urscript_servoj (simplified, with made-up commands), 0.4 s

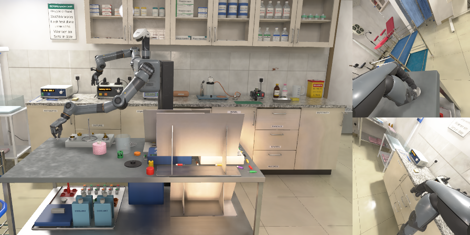R joints 66 117 -72 116 -110 75 -90, 439 -482 291, -1 0 -100, 39 -92 -1, 96, tips 17 -13 122, 29 106 123, 6 107 125, -18 107 121. L joints 36 12 -24 54 -6 -61 60, 714 216 28, 0 1 -100, -89 -46 0, 0, tips 15 -36 124, 24 -55 125, 6 -44 68, -13 -40 60. Torso joints 769. Base. Camera 422 2324 656, -25 -94 -24, -97 26 2
right: servoj([1.1464, 2.0426, -1.2644, 2.0254, -1.9174, 1.3166, -1.5735])
right: rq_move(0)
right: set_thumb([0.017, -0.013, 0.122])
right: set_index([0.029, 0.106, 0.123])
right: set_middle([0.006, 0.107, 0.125])
right: set_ring([-0.018, 0.107, 0.121])
left: servoj([0.6367, 0.2024, -0.4266, 0.9363, -0.1053, -1.0621, 1.0391])
left: rq_move(255)
left: set_thumb([0.015, -0.036, 0.124])
left: set_index([0.024, -0.055, 0.125])
left: set_middle([0.006, -0.044, 0.068])
left: set_ring([-0.013, -0.040, 0.060])
set_torso([0.769])
set_base([0.000, 0.000, 0.0000])

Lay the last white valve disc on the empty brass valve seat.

right: servoj([1.1462, 2.0449, -1.2647, 2.0276, -1.9173, 1.3156, -1.5728])
left: servoj([0.5666, 0.2258, -0.4552, 1.1663, -0.1180, -1.2428, 1.0851])
left: set_thumb([0.018, -0.045, 0.121])
left: set_index([0.023, -0.047, 0.122])
left: set_middle([0.006, -0.044, 0.066])
left: set_ring([-0.013, -0.041, 0.059])
